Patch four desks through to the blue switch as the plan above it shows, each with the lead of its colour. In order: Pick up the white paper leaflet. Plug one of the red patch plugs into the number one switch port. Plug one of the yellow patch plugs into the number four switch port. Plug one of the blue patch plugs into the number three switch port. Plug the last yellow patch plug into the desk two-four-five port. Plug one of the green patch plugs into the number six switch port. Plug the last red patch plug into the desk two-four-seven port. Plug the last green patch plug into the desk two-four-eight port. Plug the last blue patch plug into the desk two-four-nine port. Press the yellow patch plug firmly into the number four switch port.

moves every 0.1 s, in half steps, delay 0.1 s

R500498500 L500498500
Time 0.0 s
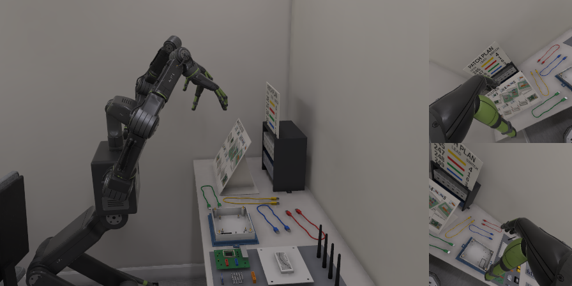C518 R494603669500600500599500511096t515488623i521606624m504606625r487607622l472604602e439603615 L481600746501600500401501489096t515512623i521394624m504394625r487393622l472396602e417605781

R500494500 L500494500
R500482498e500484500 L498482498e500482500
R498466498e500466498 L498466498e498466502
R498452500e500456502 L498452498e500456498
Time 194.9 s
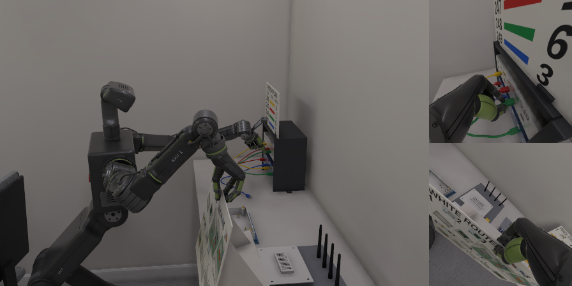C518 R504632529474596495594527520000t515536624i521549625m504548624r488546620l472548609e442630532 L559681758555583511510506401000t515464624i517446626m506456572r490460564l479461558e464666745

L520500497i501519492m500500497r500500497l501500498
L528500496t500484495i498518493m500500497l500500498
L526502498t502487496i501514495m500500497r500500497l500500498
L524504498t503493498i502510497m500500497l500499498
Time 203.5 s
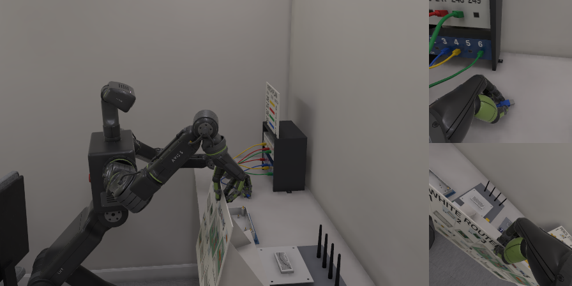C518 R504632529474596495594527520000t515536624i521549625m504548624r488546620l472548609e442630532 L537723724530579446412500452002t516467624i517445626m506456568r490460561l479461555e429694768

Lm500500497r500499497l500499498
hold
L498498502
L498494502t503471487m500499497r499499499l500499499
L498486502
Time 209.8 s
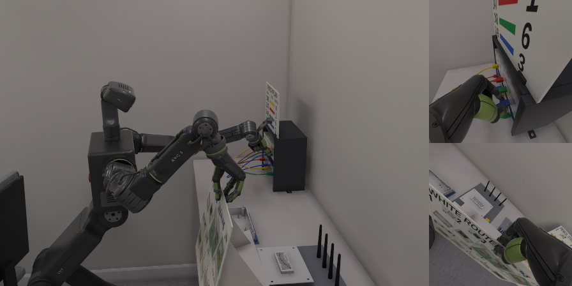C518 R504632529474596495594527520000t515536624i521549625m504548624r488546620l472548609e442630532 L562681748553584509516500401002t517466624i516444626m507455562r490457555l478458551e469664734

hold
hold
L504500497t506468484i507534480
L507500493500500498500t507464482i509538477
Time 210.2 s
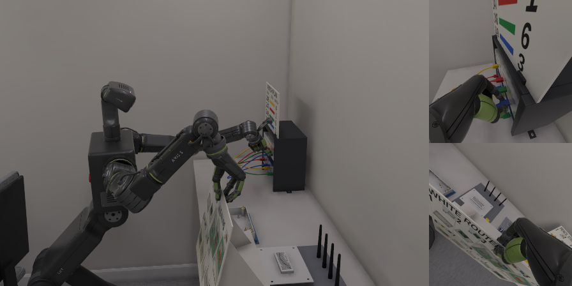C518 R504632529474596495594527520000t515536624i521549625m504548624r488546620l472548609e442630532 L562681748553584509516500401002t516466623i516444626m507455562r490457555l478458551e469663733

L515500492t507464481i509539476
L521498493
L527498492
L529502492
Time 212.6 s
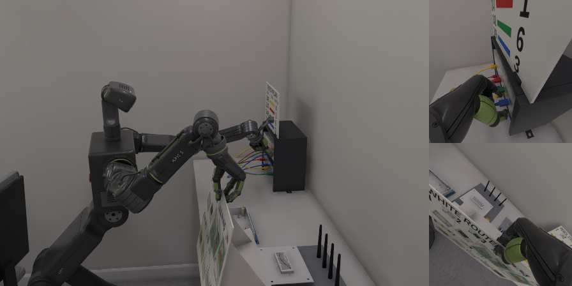C518 R505632529474596495594527520000t515536624i521549625m504548624r489546620l472548609e442630532 L563679747554584509516500401019t514476624i515429626m507456569r490459561l478460555e469662732

L469462499r500499503l501501504
L463462497m500500501r500500502
L451464497
L443468496t501500500
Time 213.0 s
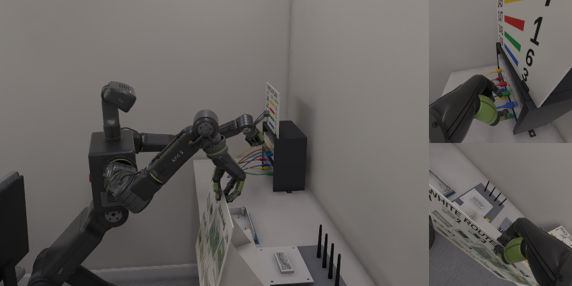C518 R504632529474596495594527520000t515536624i521549625m504548624r489546620l472548609e442630532 L557671746554584509516500401018t514476625i515430625m507456573r490460566l479461559e467664739

L451476499500502502500
L467484499e491500520
L476490500
L478490499500502500500
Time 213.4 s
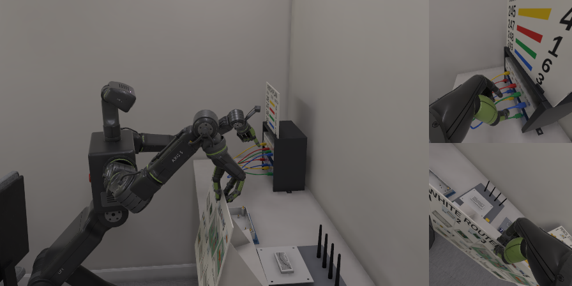C518 R504632529474596495594527520000t515536624i521549625m504548624r489546620l472548609e442630532 L548666745554584509515501401017t515476625i515430625m507456574r490460566l479461560e465665744

L484480490502506498500e491466532
L480482491500504500500e481416560
L466486503501504504500e472406567
L458478504501512508500e471438549
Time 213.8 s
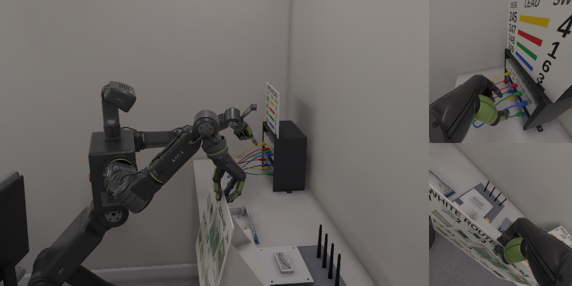C518 R505632528474596495594527520000t515536624i521549625m504548624r489546620l472548609e442630532 L544663744554583509513502401017t515476625i515430625m507456574r490460566l479461560e461652754

L465462493503524510500
L472456486508530511500
L474456488510532511500e485472518
L468462489508532511500e474464528
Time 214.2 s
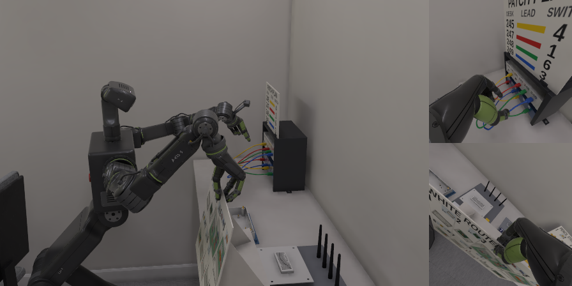C518 R504632529474596495594527520000t515536624i521549625m504548624r489546620l472548609e442630532 L537657742551586504498506400017t515476625i515430625m507456574r490460566l479461560e457647759

L458468492508532513500e472460528
L453474495508530515500e468462529
L447480498505530518500e462464532
L441488499503528520500e456460533
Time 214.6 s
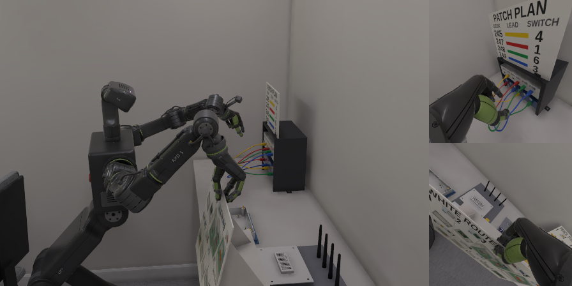C518 R504632529474596495594527520000t515536624i521549625m504548624r489546620l472548609e442630532 L529650740542591499473511404017t515476625i515430625m507456574r490460566l479461560e451639765

L435494500503528520500e450460534
L429500498499528520500e445464535
L421506500495526523500e440466533
L417510498493524523500e442476531
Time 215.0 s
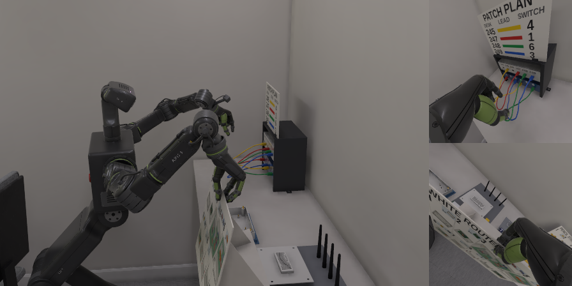C518 R504632529474596495594527520000t515536624i521549625m504548624r489546620l472548609e442630532 L513649738526596492450506414017t515476625i515430625m507456574r490460566l479461560e436629775

L417514496491524522500e448496530
L418516494489524520500
L430514494489518518500
L449510496492512513500
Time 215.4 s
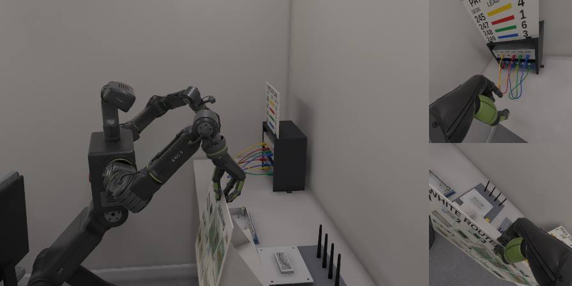C518 R504632529474596495594527520000t515536624i521549625m504548624r489546620l472548609e442630532 L495653737509598483435492424017t515476625i515430625m507456574r490460566l479461560e426630781

L469506499495508509500
L488502500
hold
hold
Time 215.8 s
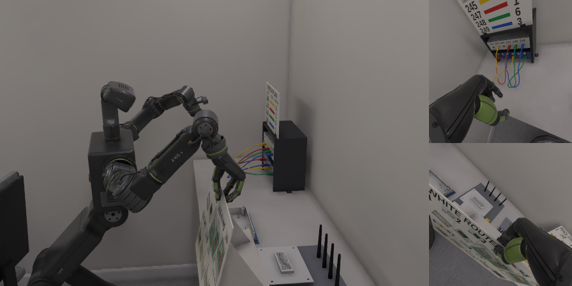C518 R504632529474596495594527520000t515536624i521549625m504548624r489546620l472548609e442630532 L489654736502598480433487427017t515476625i515430625m507456574r490460566l479461560e424631782

hold
Lt504498500i500497500m500500502
Lt528485497i500478499m499498517r500500505l500500501
Lt547465485i503451491m497474545r498490535l500500514
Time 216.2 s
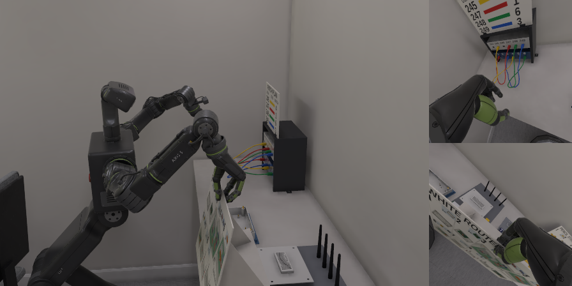C518 R504632529474596495594527520000t515536624i521549625m504548624r489546620l472548609e442630532 L490654736502598480433486427017t518475625i515428626m507456575r490460566l479461560e424631782

Lt546448468i508438477m496422544r494448553l492478540
Lt519441457i509456478m499395507r493404529l482436537
Lt494453463i508479484r495413499l478420509
Lt487473478i504493494r498452482l487443488
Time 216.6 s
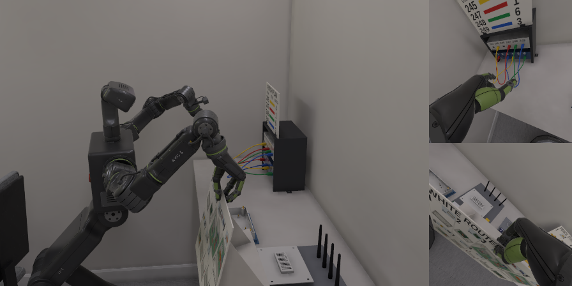C518 R504632529474596495594527520000t515536624i521549625m504548624r489546620l472548609e442630532 L490654736502598480433486427034t571424595i522367607m503382625r485409621l471438602e424631782

Lt490489493i503494493m501492492r500487490l499479486
Lt494497500i501496495m500497497r499492492l502493493
L499502496i500500499r500493494l501496495
L506508483502498498500t498499500i500501500l500497496e513492492
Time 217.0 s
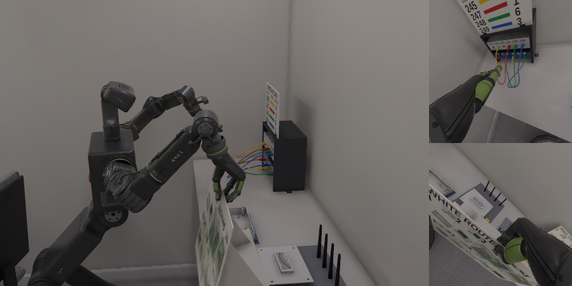C518 R504632529474596495594527520000t515536624i521549625m504548624r489546620l472548609e442630532 L490654736502598480433486427029t558397574i526359600m504347603r483360602l460380589e424631782

L516518461505494495500i500497496r500499499e529476479
Rt500530486i498484493r501496497 L528526441507490495500e549468464
L533534426509490493500t501500500i501495494e563460448
L538538417511488492500e573462436
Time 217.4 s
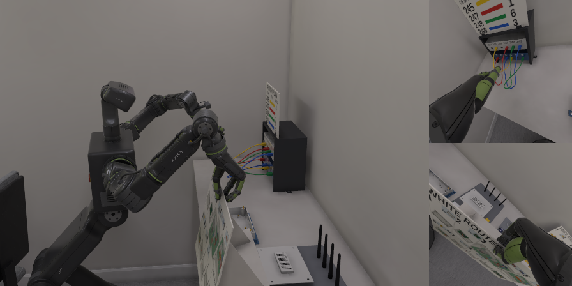C518 R504632529474596495594527520000t515536624i521549625m504548624r489546620l472548609e442630532 L494658728506598483435491424028t556396574i526360601m504346602r483355598l460378585e431627778

Ri498483492r500498499 L538538415511488492500t501500500e575458422
L538538417511488490500t499500500i500501500e574466412
L539538423511488490500e566466403
L540544431511488492500t499500500i500497496e564480399
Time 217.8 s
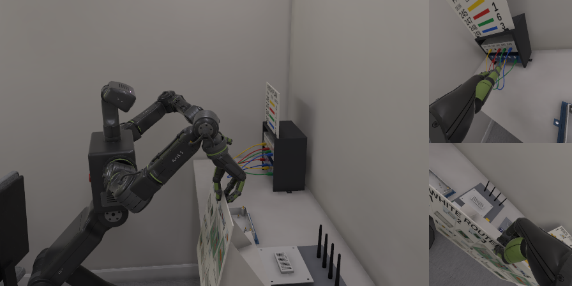C518 R505632528474596495594527520000t515537624i521549625m504548624r489546620l472548609e442630532 L503667709513599492442501418028t557396574i527360601m504346602r482355598l460377585e447619761

L546548453513488492500
L552556482513488492500
L558562510511488492500
L561566527511490492500
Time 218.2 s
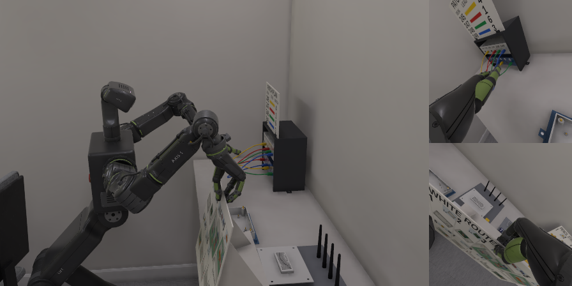C518 R504632528474596495594527520000t515537624i521549625m504548624r489546620l472548609e442630532 L514678699518598504450512414028t556396574i526360601m504346602r482355598l460377585e459619743

L564568533511490492500
L564570535511488492500
L564570535513488492500
L564568535513488494500
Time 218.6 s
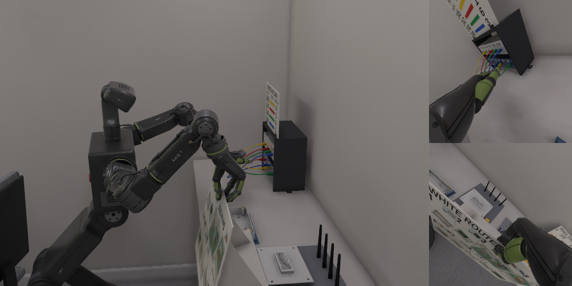C518 R504632529474596495594527520000t515537624i521549625m504548624r489546620l472548609e442630532 L530695706523596515460523411028t556396574i526359601m504346602r482355598l460377585e467633735

L560564536511490494500
L550556539509492495500
L537542543507494495500
L521526545504496497500
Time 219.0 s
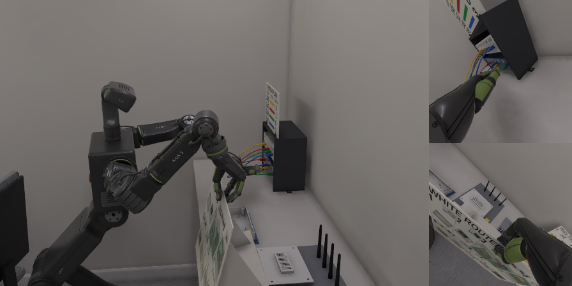C518 R505632528474596495594527520000t515537624i521549625m504548624r489547620l472548609e442630532 L543709714524594525467532411028t556396574i526359601m504346602r482355598l460377585e471644729

L509514547e499524518
L505510550e494522529
L503508550e494514527
L503506548e493504523
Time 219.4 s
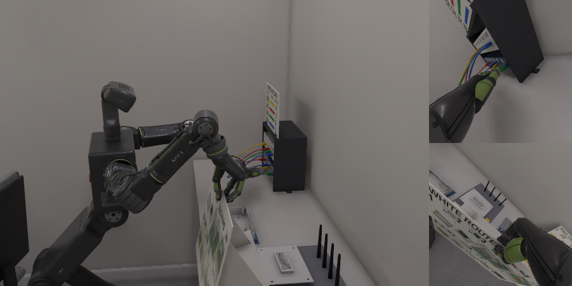C518 R504632529474596495594527520000t515537624i521549625m504548624r489547620l472548609e442630532 L546712724524593526469533411028t556396574i526359601m504346602r482355598l460377585e469648735

L503506546
L503506546i500501500
L502506538i500497496
L500502526
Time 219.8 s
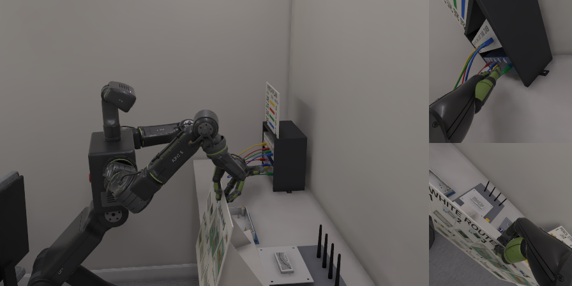C518 R505632529474596495594527520000t515537624i521549625m504548624r489546620l472548609e442630532 L547714733524593526469533411028t556396574i526360601m504346602r482355598l460377585e468648739

L498500516i501495494
hold
Li500501500
Li500501500
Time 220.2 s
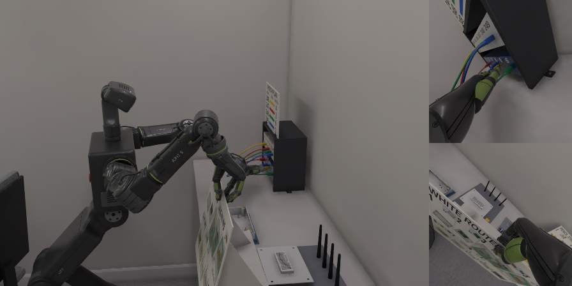C518 R504632529474596495594527520000t515537624i521549625m504548624r489546620l472548609e442630532 L547715737524593526469533411029t556396574i527359600m504346602r482355598l460377585e467649741

Li500497496
L498496502
L499496506500500502500
L498496512501500504500
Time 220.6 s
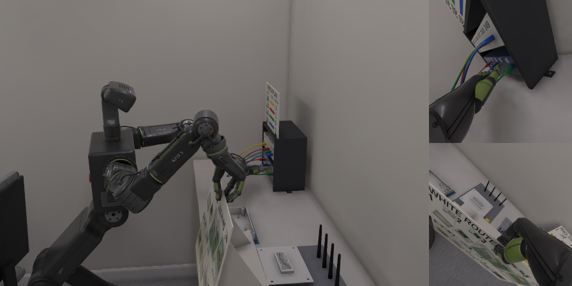C518 R505632529474596495594527520000t515537624i521549625m504548624r489547620l472548609e442630532 L547715736525593526469533411028t556396574i526360602m504346602r482355598l460377585e467649741

L499498518499502506500
L499496522500502510500
L502496524500502510500
L502496524500502510500
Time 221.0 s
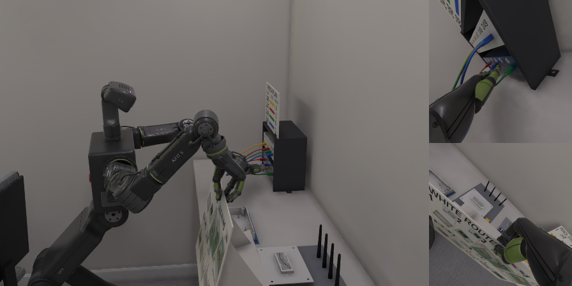C518 R504632529474596495594527520000t515537624i521549625m504548624r489546620l472548609e442630532 L547714740520595526466532411028t556396574i526360601m504346602r482355598l460377585e467649742

L500496524500502510500
L499496520499502508500
L500496514501502506500
L499498508
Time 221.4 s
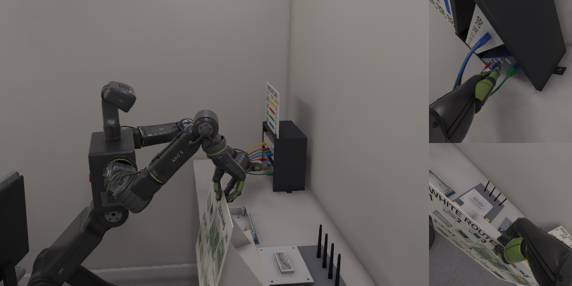C518 R505632529474596495594527520000t515537624i521549625m504548624r489546620l472548609e442630532 L548714745512596526462528412028t556396574i526359601m504346602r482355598l460377585e466648743

hold
hold
hold
L496498503
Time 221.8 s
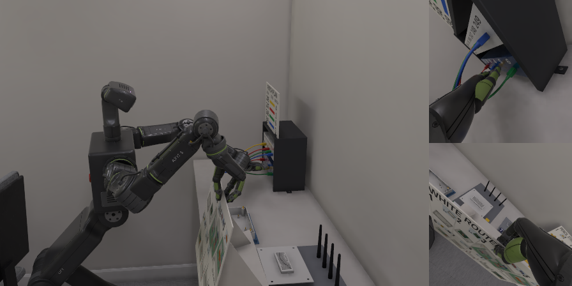C518 R505632529474596495594527520000t515537624i521549625m504548624r489546620l472548609e442630532 L548714745512596526462529412028t556396574i526359601m504346602r482355598l460377585e467649743

L497502505
L499504506
L499506506
L499506504i500501500
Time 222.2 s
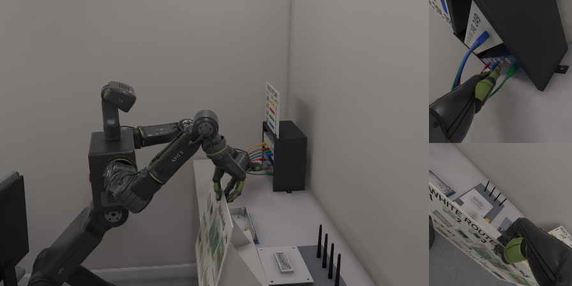C518 R504632529474596495594527520000t515537624i521549625m504548624r489547620l472548609e442630532 L548715746512596526462529412028t556396574i526359601m504346602r482355598l460377585e466649743

L499506504i501497496
L499504504
L497502505
hold
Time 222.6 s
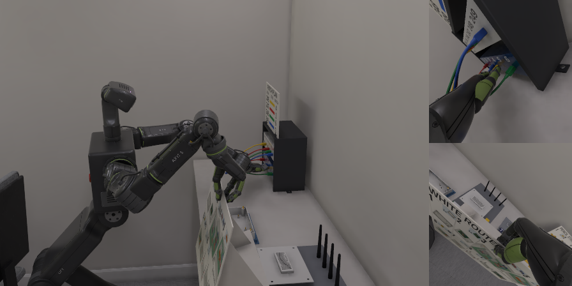C518 R505632529474596495594527520000t515537624i521549625m504548624r489547620l472548609e442630532 L548716747512596526462529412028t556396574i527360601m504346602r482355598l460377585e466650743

L497500505i500497496
L497502505
Li500498497e503498495
L499502504i500497497
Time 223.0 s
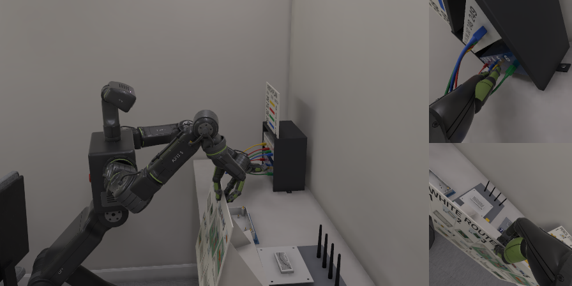C518 R504632529474596495594527520000t515537624i521549625m504548624r489546620l472548609e442630532 L548717747512596526462529412029t556396574i527359600m504346602r482355598l460377585e466650743

L499500504i500497496
L497502505i500497496
L497500507i500497496
hold
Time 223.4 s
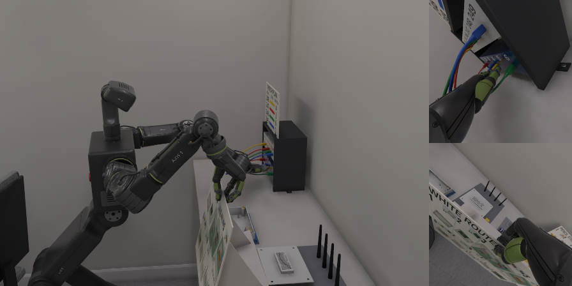C518 R504632528474596495594527520000t515537624i521549625m504548624r489546620l472548609e442630532 L548717748512596526462529412029t556396574i527358599m504346602r482355598l460377585e466650743

L497502505i500497495
Rt500529486m501493497r500497498 Li500497495
L498498502500500500500i500497494
Li500496493
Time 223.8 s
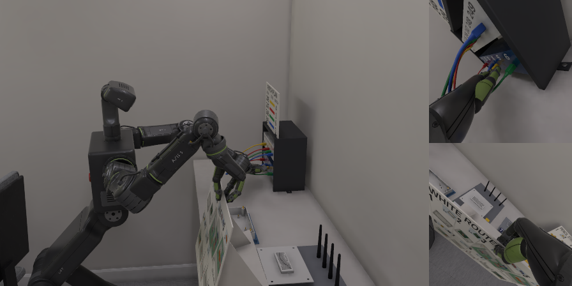C518 R504632528474596495594527520000t515537624i521549625m504548624r488546620l472548609e442630532 L548718748512596527462529412030t556396574i527357598m504346602r482355598l460377585e466650743

Li500496492
Li500495491
Li501496491
L498496500498500500500i500501501
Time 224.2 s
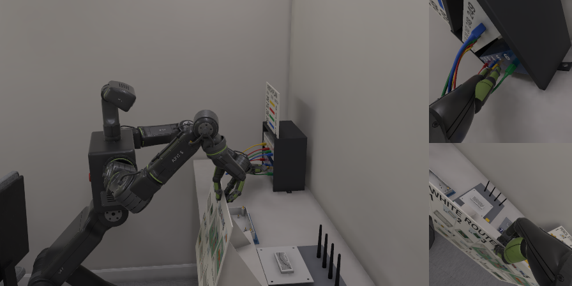C518 R505632529474596495594527520000t515537624i521549625m504548624r488546620l472548609e442630532 L548718748512596527462529412032t556396574i527353590m504346602r482355598l460377585e466650743

Li500506509
L496498499i500504508
L495500497i500501503
L495502495i500501502
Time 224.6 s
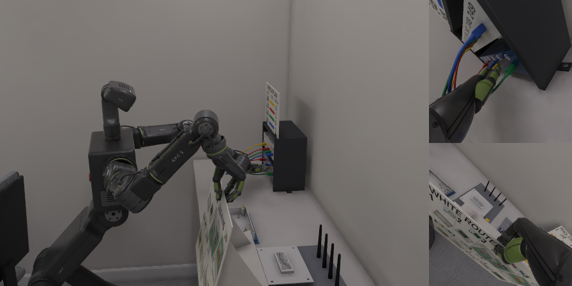C518 R505632529474596495594527520000t515537624i521549625m504548624r488546620l472548609e442630532 L548718748512596526462529412030t556396574i527355595m504346602r482355598l460377585e466650743

L497504494i500501501
L497502494i500501501
L495502495498498500500
hold
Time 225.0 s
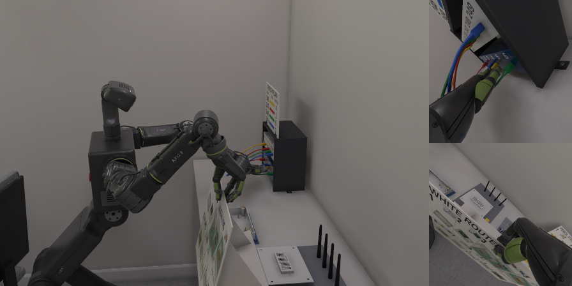C518 R505632529474596495594527520000t515537624i521549625m504548624r488546620l472548609e442630532 L547718746512596526462529412030t556396574i527356597m504345601r482355598l460377585e467651743

L496502503m500502502
L498498502
Lm499503503
Lm499503503
